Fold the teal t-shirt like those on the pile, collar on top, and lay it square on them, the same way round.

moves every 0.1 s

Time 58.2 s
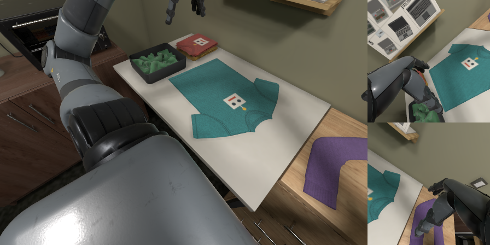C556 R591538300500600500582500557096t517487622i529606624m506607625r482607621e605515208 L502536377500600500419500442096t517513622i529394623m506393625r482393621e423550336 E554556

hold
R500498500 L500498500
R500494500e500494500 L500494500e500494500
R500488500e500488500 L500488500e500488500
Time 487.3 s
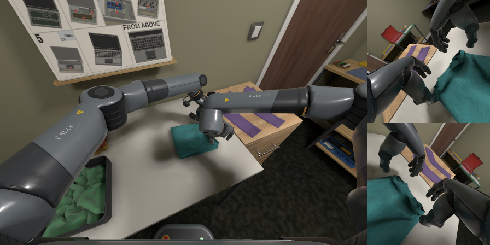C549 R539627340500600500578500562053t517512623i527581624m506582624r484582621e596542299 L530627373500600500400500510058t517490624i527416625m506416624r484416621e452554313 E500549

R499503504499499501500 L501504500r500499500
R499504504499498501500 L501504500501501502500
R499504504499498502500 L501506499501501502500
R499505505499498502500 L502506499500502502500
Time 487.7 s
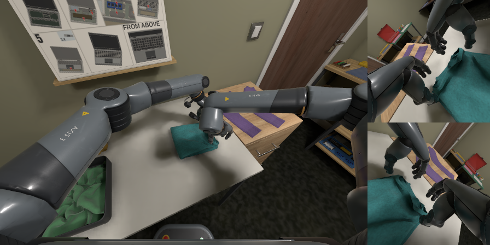C549 R538628342498600498577503564054t517512623i527581624m506582625r484582621e596543299 L530629373497600501401497512060t517491624i527416625m506415624r484415621e455555313 E500549

R499506505499498502500 L501507499500502502500
R500507503498498501500 L502507499500502502500
R500507503498499501500 L501507500501502503500
R499507502499499501500 L501507499
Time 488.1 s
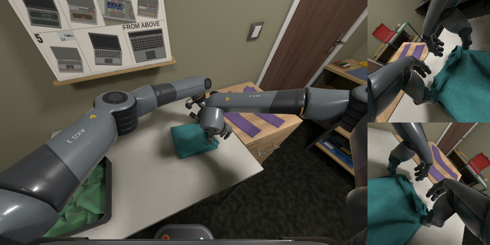C549 R538631344496600495575506566054t517512623i527581624m506582625r484582621e596544299 L531632372494600501401494515060t517491624i527416625m506415624r484415621e460557311 E500549

R500507501 L501507500
R500507501 L501507499
R500507501 L500506500
R500508500 L500506500
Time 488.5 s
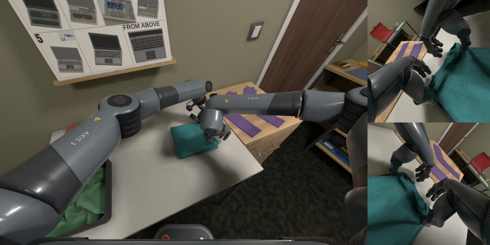C549 R538634344495600495574507566054t517512623i527581624m506582625r484582621e596546300 L531635372493600501401493515060t517491624i527416625m506415624r484415621e461559311 E500549

R500508500 L500506500
R500507500 L501506500
R500506500 L500505500
R500506500 L500504500
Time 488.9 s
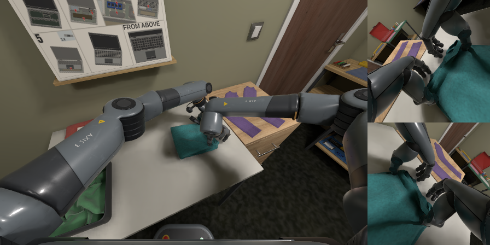C549 R538638344495600495574507566054t517512623i527581624m506582625r484582621e595548300 L531638373493600501401493515060t517491624i527416625m506415624r484415621e463560310 E500549

R500505500 L500504499
hold
R500501500
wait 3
Li500499500
hold
Rt500505500i500495500m500496500r500496500 Lt501495500i500505500m500504500r500504500
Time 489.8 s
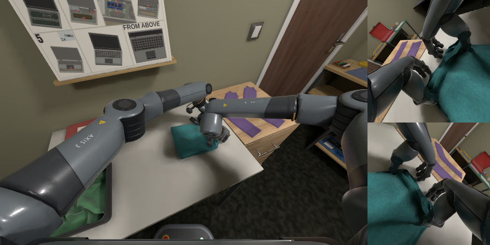C549 R538639345495600495574507566054t517511623i527581624m506582625r484582621e595548300 L531638372493600501401493515060t516492624i527415625m506415624r484415621e464561310 E500549

Rt500506500m500495500r500495500 Lm500505500r500505500
Ri500495500m500495500r500495500 Lt500495500m500505500
Rt500505500i500496500m500495500r500495500 Lt500495500i500505500m500505500r500505500
Ri500496500m500495500r500495500 Li500505500m500505500r500505500
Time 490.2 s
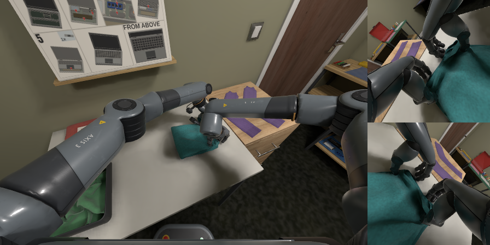C549 R538639345495600495574507566044t517515623i526576624m506576625r485576621e595548300 L531638372493600501401493515051t517488624i527420625m506421624r485421621e464561310 E500549

Rt500504500i500496500m500495500r500495500 Lt500496500i500505500m500505500r500505500
Rt500504500i500496500m500495500r500495500 Lt500496500i500505500m500505500r500505500
Rt500505500i500496500m500495500r500495500 Lt500495500i500505500m500505500r500505500
Rt500505500i500496500m500495500r500495500 Li500505500m500505500r500505500
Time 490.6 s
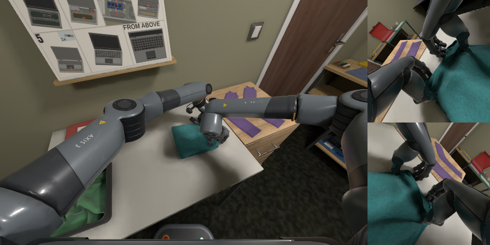C549 R538639345495600495574507566036t517518624i526571624m506570625r485570621e595548300 L531638372493600501401493515042t516485624i526426625m506428624r485427621e464561310 E500549

Rt500505500i500496500m500495500r500495500 Lt500495500i500505500m500505500r500505500
Rt500505500i500496500m500495500r500495500 Lt500495500i500505500m500505500r500505500
Rt500506500i500496500m500495500r500495500 Lt500495500i500505500m500505500r500505500
Rt500506500i500496500m500495500r500495500 Lt500494500i500505500m500505500r500505500
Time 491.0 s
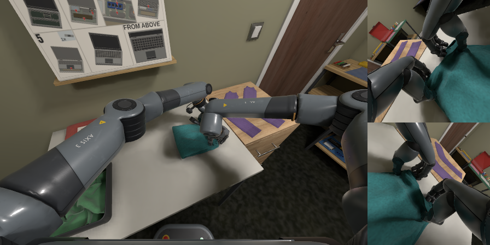C549 R538639345495600495574507566027t516521624i525566624m506564625r486563621e595548300 L531638372493600501401493515032t516481624i525432625m506434624r486433621e464561310 E500549

Rt501507500i500496500m500495500r500495500 Lt501494500i500505500m500505500r500505500
Rt501507500i500496500m500495500r500495500 Lt501494500i500505500m500505500r500506500
Rt501508499i500496500m500494499r500494500 L500502501t501493500i499505500m500505500r500506500
Rt500508499i500496500m500494499r500494500 Lt500493500i499506500m500505500r501506500
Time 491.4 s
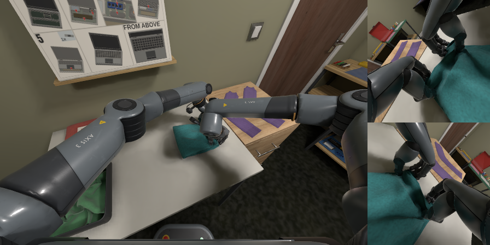C549 R538639345495600495574507566018t517526624i525562625m506559625r486558621e595548300 L531638373493600501401493515024t516478624i525437625m506439625r486439621e464561310 E500549

Rt500508499i500495500m500494500r501494500 Lt500492500i499506500m500505500r501506500
Ri500495500m500495500r501494500 Lt500492499i499506499m500505500r501506500
Rt500506500i500495500m500494500r501494500 Lt500497499i499507499m500505500r501506500
Rt500502500i499494500m500494499 Li499507500m500505500r501506500
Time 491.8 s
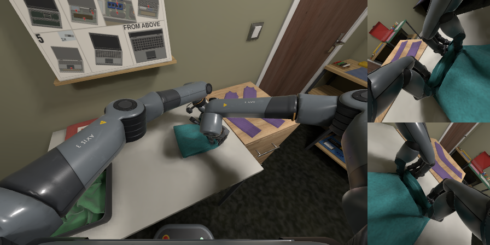C549 R538639345495600495574507566008t516530624i524556625m506553625r487550622e595548300 L531638373493600501401493515013t516473624i524443625m506446625r487448621e464561310 E500549

Ri499494500m500494499 Lm500506500r500505499
Ri499493499 L500502500i499508499m500506500
Rt501510498i500496498m500497498 Lt502486497i499509496m500503498
Rt502524493i499489495m500494496 Lt503471491i499516493m500506495
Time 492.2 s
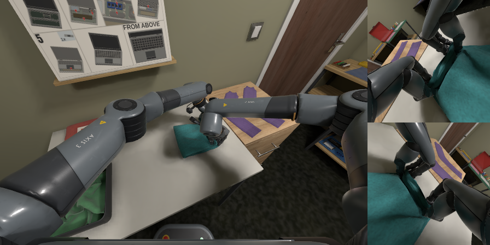C549 R538638345495600495574507566005t516529625i524550625m506549625r487547621e595548300 L531638373493600501401493515007t516474624i524450625m506451625r487452621e464561310 E500549

Rt504537485i499483491m500490494 Lt505460484i498520490m500510494
Rt506541481i498480490m500487494 Lt505461483i498519490
Rm500487493 Li498520490
R500503499 Li498522489m500511494
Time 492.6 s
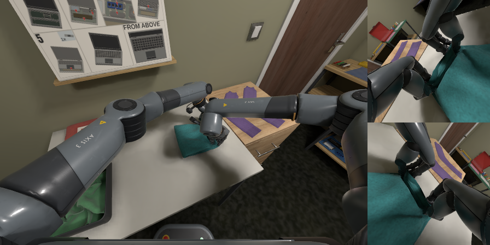C549 R538639345495600496575507566001t516533624i524551625m506551626r487547621e595548300 L531638373493600501401493515003t516469623i524449625m506450625r487452621e464561310 E500549

Rt506539481 Lt505463484i498523489m500512494
L499502500
Ri498478489 Lt505463483i498524488
Lt505462483m500513493
R499503499 L499503501
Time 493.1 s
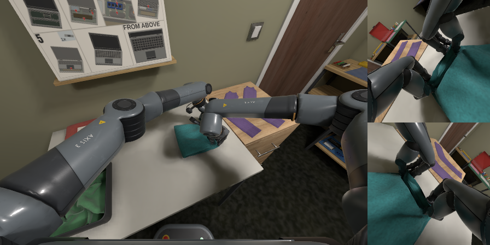C549 R538639345495600496575507566001t516533624i524551625m506551626r487547621e595548300 L531638373493600501401493515003t516469623i524450625m506450625r487452621e463561310 E500549

hold
Rt506539481
L498503500
R499503499
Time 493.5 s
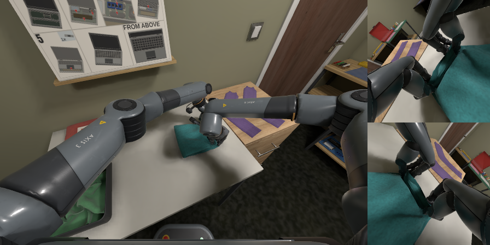C549 R538639345495600496575507566001t516533624i524551625m506551626r487547621e595548301 L531638373493600501401493515002t516469624i524450625m506450625r487452621e463561310 E500549

hold
L498504501
R499504499
hold
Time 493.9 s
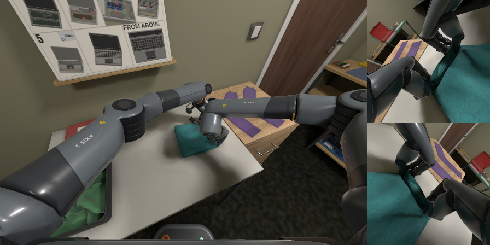C549 R538639345495600496575507566001t516533624i524551625m506551626r487547621e595548301 L530638373493600501401493515002t516469624i524449625m506450625r487452621e463561310 E500549

hold
hold
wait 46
R500500498 L496500501
R500495498 L495496501
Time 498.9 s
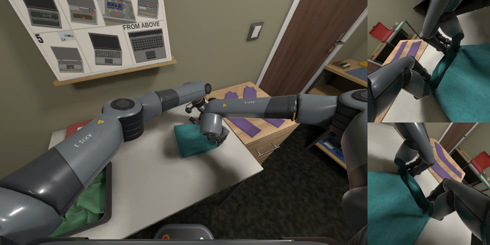C549 R538638344495600496575507566001t516533624i524551625m506551626r487547621e595548300 L530638373493600501401493515002t516469624i524449625m506451625r487452621e462561310 E500549

R499491499 L496492501
R498488499 L497489500e492490504
R498487498 L497487499
R498486498 L497486499
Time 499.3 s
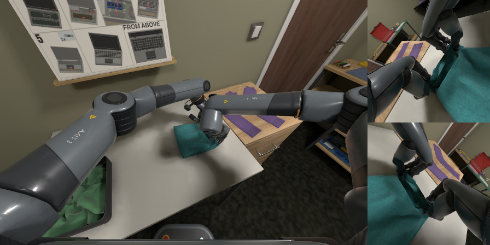C549 R537633344495600496575507566001t516533624i524551625m506551626r487547621e595546300 L529633372493600501401493515002t516469624i524449625m506451625r487452621e458557312 E500549

R497485498 L497485499
R496485499 L496485499
R496484499 L495484499
R496484498 L495483498
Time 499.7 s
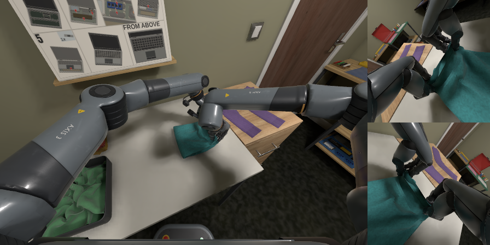C549 R536626343495600495574507566001t516533624i524551625m506551626r487547621e596543299 L527626372493600502401493515002t516469624i524449625m506451625r487452621e453553313 E500549

R495483497 L495483498499500500500
R494483497 L494484498
R492484497 L492484497e487485501
R492483497500499500500 L491483496500499500500e484483501
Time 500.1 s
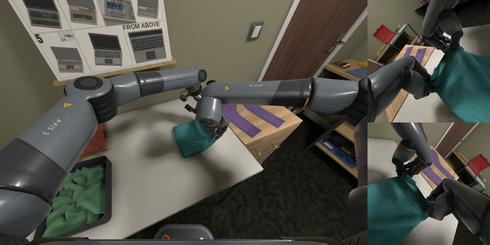C549 R533620342495600496575507566001t516533624i524551625m506551626r487547621e595540300 L525620371493600501401493515002t516469624i524449625m506451625r487452621e447548314 E500549

R491483496 L490482496
R490483496500499500500 L489483496
R490483496 L489483496500499500500
R490483496500499500500 L489483497
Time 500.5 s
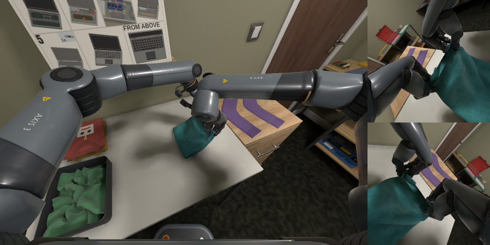C549 R529612341495600496574507567001t516533624i524551625m506551626r487547621e594537300 L519612369493600501401493513002t516469624i524449625m506451625r487452621e440543314 E500549

R490484496500498500500 L489484497499499500500
R490483497 L489484496499499500500
R491484497499499500500 L489484496500498500500
R491484497500498500500 L490484497
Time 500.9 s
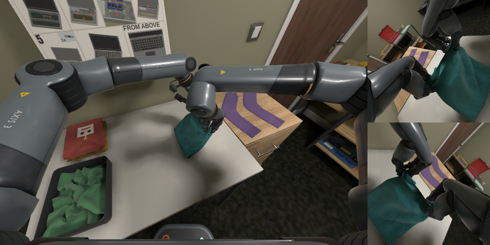C549 R525605339495600495572507569001t516534624i524551625m506551626r487547621e592534301 L515605368493600501401493511002t516469624i524449625m506451625r487452621e433538313 E500549

R491484497500497499500 L489484497500498499500e487487496
R492485497500497498500 L489484497500497498500
R493486498501497498500 L489486497500497498500
R493486498501496497500 L489487497501497498500
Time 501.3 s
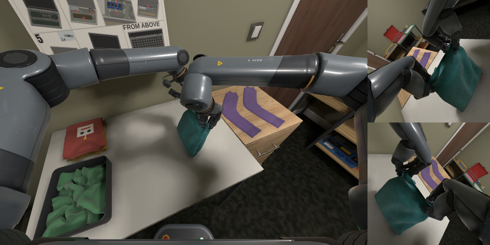C549 R521598339498600496569504572001t516534624i524551625m506551626r487547621e590531302 L510598367496600501400496507002t516469624i524449625m506451625r487452621e426533311 E500549

R493487498501496497500 L490487497501496497500
R493488498501496497500 L490488497501496497500
R494489498501496497500 L490489497501496497500
R494490499501496498500 L491490497501497497500
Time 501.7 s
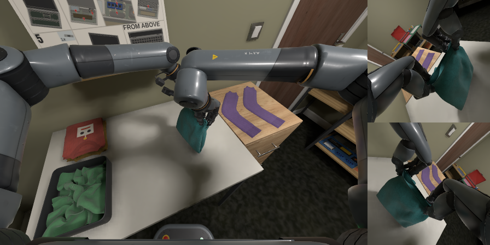C549 R519593338503600498565500576001t516534624i524551625m506551626r487547621e587528303 L506593365500600504400500501002t516468624i524449625m506451625r487452621e419530308 E500549

R495492499501497498500 L492491497501497498500
R496493499501497498500 L493493498500497498500
R498495499 L496496499
L499499500500500500500
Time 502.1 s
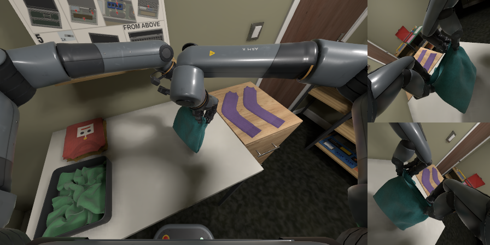C549 R517590338505600499562498578001t516534624i524551625m506551626r487547621e585526303 L504591365503600504400503498002t516468624i524449625m506451625r487452621e415529306 E500549

hold
hold
hold
hold
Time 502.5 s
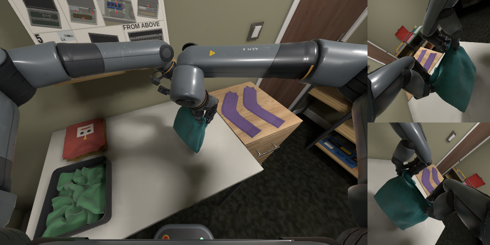C549 R517590338505600499562498578001t516534624i524551625m506551626r487547621e585526303 L504591365502600504400502498002t516468624i524449625m506451625r487452621e414529306 E500549

hold
hold
hold
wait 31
R500499500501499499500 L499498499500499499500
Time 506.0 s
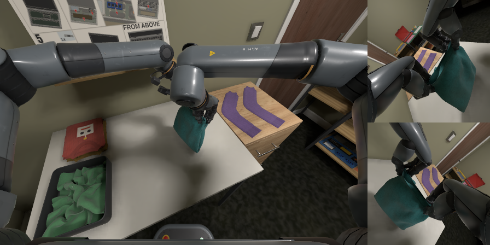C549 R517590338505600499562498578001t516534624i524551625m506551626r487547621e585526303 L504591365503600504400503498002t516468624i524449625m506451625r487452621e415529306 E500549

R500497501501497498500 L497496499501497499500
R500496501501496498500 L496495500501496498500
R500495501501496498500 L497495499501496498500
R500495501501496498500 L497496499501496498500
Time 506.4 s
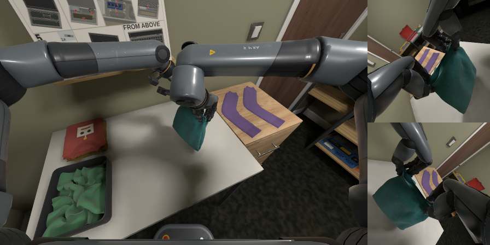C549 R517589339508600501558495582001t516534624i524551625m506551626r487547621e585525303 L503589365505600506400505492002t516468624i524449625m506451625r487452621e412528304 E500549

R500495501501495498500 L496495499501496498500
R500495502502495498500 L496495499501495498500e493492494
R500494502502495498500 L495494499502495497500
R500494502502494497500 L495494499502495497500
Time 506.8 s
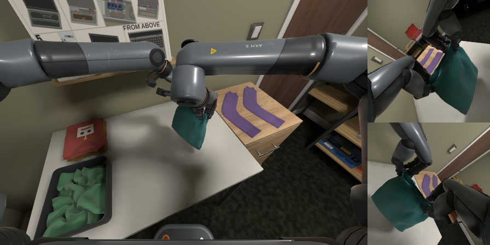C549 R518587340511599504551491586001t516534624i524551625m506551626r487547621e585523302 L500587365508599509402510485002t516468623i524449625m506450625r487452621e408525301 E500549

R500494502502494497500 L495495499502494498500
R500494502502494497500 L495494499502494498500
R501494502502494497500 L495494499502494497500
R501495502503494497500 L495494499502494496500
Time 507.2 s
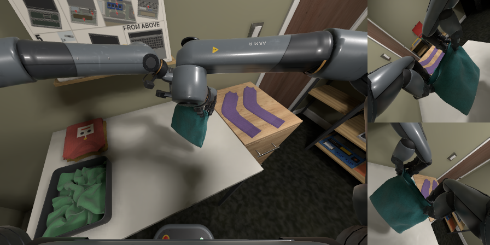C549 R518585341515599508543487589001t516534624i524551625m506551626r487547621e586521301 L499585364511599512404513477002t515468623i524449625m506450625r487452621e404523298 E500549

R500495503503494497500 L495495498503494497500
R500494503503493497500 L494495499503494497500
R500494503503493497500 L494494499503493497500
R500495503503493497500 L495495498503493497500
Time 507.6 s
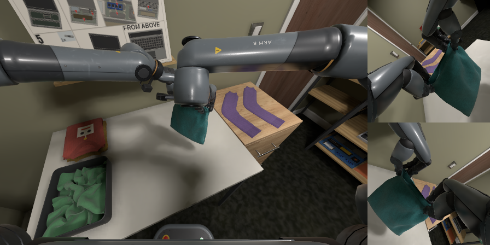C549 R518582343519597515533480592001t516534624i524551625m506551626r487547621e587520300 L496582364514597519408520467002t515468623i524449625m506450626r487452621e401519294 E500549

R500496503503493497500 L495495498504493497500e495487489
R500496503504493496500 L494496499504493497500e496487489
R500496503504493496500 L495496498504493496500e495492490
R500496503504493497500 L495497497503493496500e491501491
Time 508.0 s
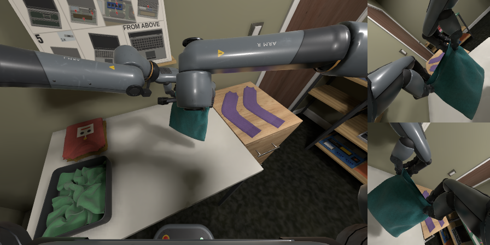C549 R518580345522595522521473594001t516534624i524551625m506551626r487547621e588518299 L494580364517595526413527459002t515468623i524449625m506450626r487452621e399515289 E500549

R499497504504493497500 L496498496503494497500e488509493
R499498504505493497500 L496499496504494497500e485518494
R500498504505493497500 L496498497505493496500e484523494
R500498504505492497500 L496498497505493497500e485524494
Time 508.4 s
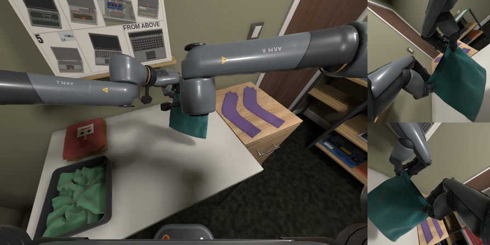C549 R518579346523593530511467594000t516534624i524551625m506551626r487547621e589517298 L493579363518593533418533453002t514468623i524449625m506450626r487452621e393521286 E500549

R499498504505493497500 L496498497505493497500
R499498503505493497500 L496498498505493497500
R500498504505493498500 L496498498505493497500
R500499504505493498500 L496498498505494497500
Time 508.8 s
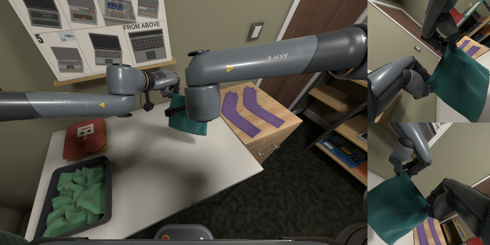C549 R517578349523589540499459591000t516534624i524551625m506551626r487547621e591516296 L490578362518589542426541446002t514468623i524449625m506450626r487452621e388530284 E500549

R500499504505493497500 L496499498505494497500
R499499504505493497500 L497499497505494498500
R499499504506493498500 L496499497506493498500
R499499504506494498500 L496499498506493498500
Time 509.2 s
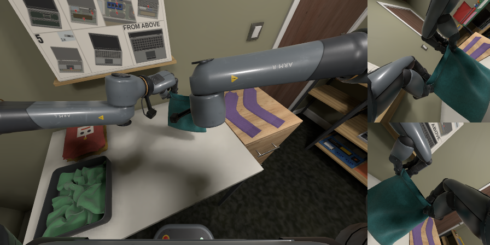C549 R517578351522584550488452587000t516534624i524551625m506551626r487547621e593516295 L488578361516584551433548443002t514468623i524449625m506450626r487452621e385537282 E500549

R500499503505494498500 L497500498505494498500
R500499503505494498500 L498500498505495498500
R500499504505494499500 L498500498505495499500t508463483
R499500503505494499500 L498500498505494499500
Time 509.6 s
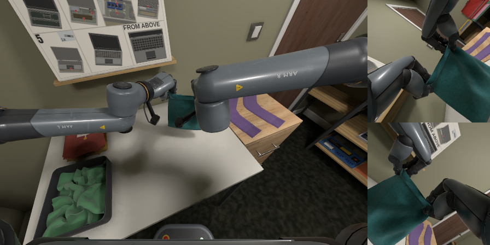C549 R516577353519580556480447582000t516535624i524551625m506551626r487547621e595516294 L487577361514580558438553442002t514468623i524449625m506449626r487452621e384542281 E500549

R499500503505495499500 L498499498505495499500
R499500503505495499500 L498500498505495499500
R499500503505495499500 L497500498504495499500
R500500503504496499500 L498500498504496499500
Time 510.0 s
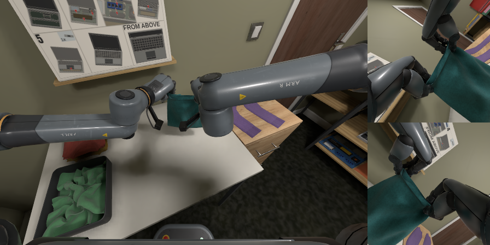C549 R516577354516575564472441576000t516535624i524551625m506551626r487547621e596517293 L486577360510575565445559441002t513467623i524449625m506449626r487452621e384545281 E500549

R500500503504496499500 L499500498504496499500
R500500502504496499500 L499500499504496499500
R500500502503497500500 L499500499503497499500
R500500501502498500500 L499500499
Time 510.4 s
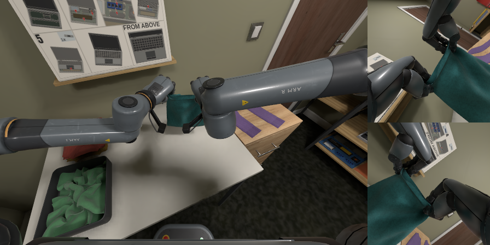C549 R515577356513572569468438571000t516535624i524551625m506551626r487547621e597518292 L486577360508572569449563441002t513467623i524449625m506449626r487452621e384548282 E500549

hold
hold
R500500500
hold
hold
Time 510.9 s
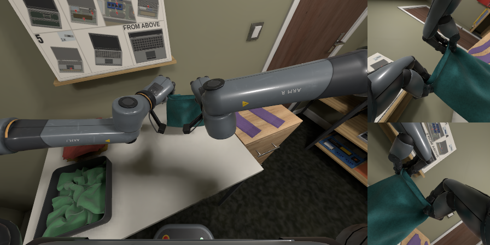C549 R515577356513571569468437571000t516535624i524551625m506551626r487547621e598518292 L486577360508572569449563441002t513467623i524449625m506449626r487452621e384549282 E500549

hold
hold
hold
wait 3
B500500502
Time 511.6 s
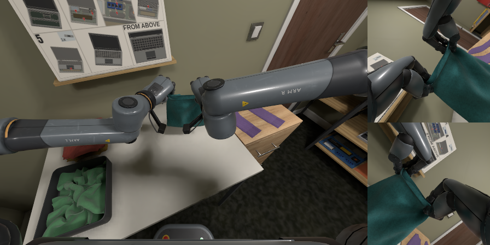C549 R515577356513571569468437571000t516535624i524551625m506551626r487547621e598518292 L486577360508572569449562441002t513467623i524449625m506449626r487452621e384549282 E500549

B501500510
B503500524
R499500500 L498500500 B505500538
B507500550
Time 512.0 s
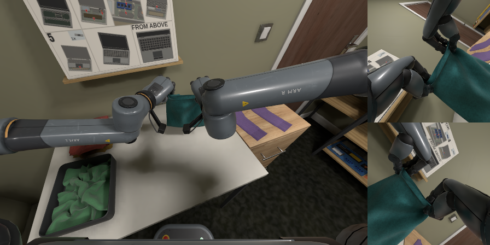C549 R515577356513571569468437571000t516535624i524551625m506551626r487547621e597518292 L485577360508572569448562441002t513467623i524449625m506449626r487452621e384549282 E500549

R497500501 B508500559
L498500500 B509501566
B510501571
L499499499501499500500 B511501575
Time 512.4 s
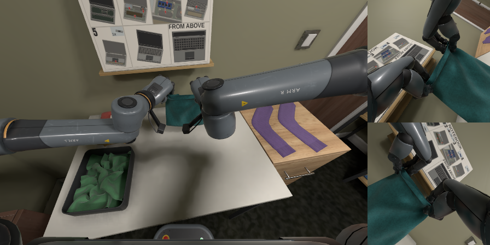C549 R515577356513571569468437571000t516535624i524551625m506551626r487547621e597518292 L485577360508572569449562441002t513467623i524449625m506449626r487452621e384548281 E500549

R499500499 B511501577
R499500500 L499500500500500500500 B511501577
B510501574
B509501568
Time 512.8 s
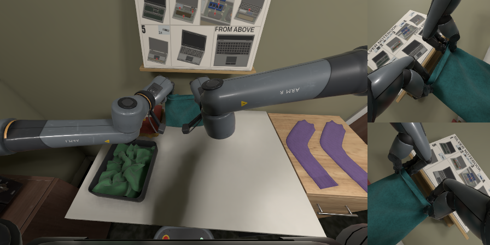C549 R515577356513571569468437571000t516535624i524551625m506551626r487547621e597518292 L485577360508571570449563441002t512467623i524449625m506449626r487452621e384549281 E500549

B508501561
L501499499t509463483 B507500551
B506500541
R502500499 L502500500 B505500530
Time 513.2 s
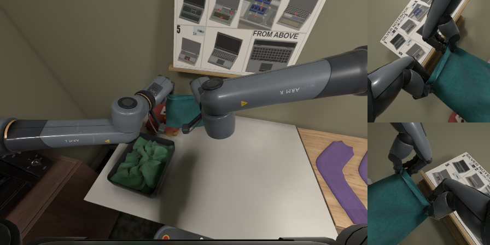C549 R515577356513571569468437571000t516535624i524551625m506551626r487547621e597518293 L485577360508571570449563441002t512467623i524450625m506449626r487452621e385549282 E500549

B503500518
R503500499 L502500499e501495502
R503499499 Le501496502
R502499499
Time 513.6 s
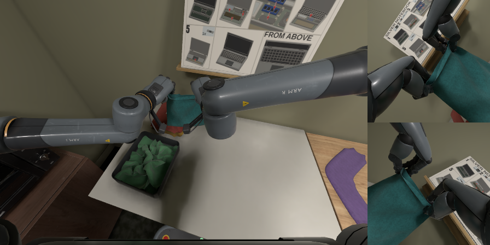C549 R516577355513571569468437571000t516535624i524551625m506551626r487547621e598518292 L486577360508571570449563441002t512467623i524450625m506449626r487452621e385547282 E500549

hold
hold
hold
hold
